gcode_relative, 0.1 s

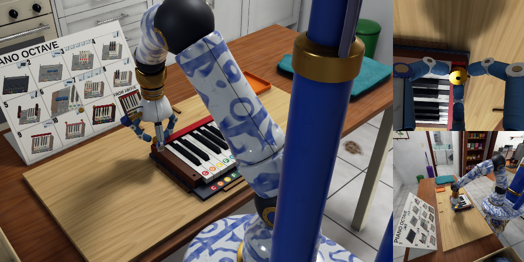R 518 -42 71, 0 0 -100, 91 -41 0, 31, tips 0 -24 133, 20 12 132, -20 12 132. Base. Camera -242 447 765, 62 -51 -59, -65 -76 -2

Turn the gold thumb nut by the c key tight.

G91 G1 X0.4 Y0.4 Z0.5 A0.1 B0.1 C11.7 S31.2
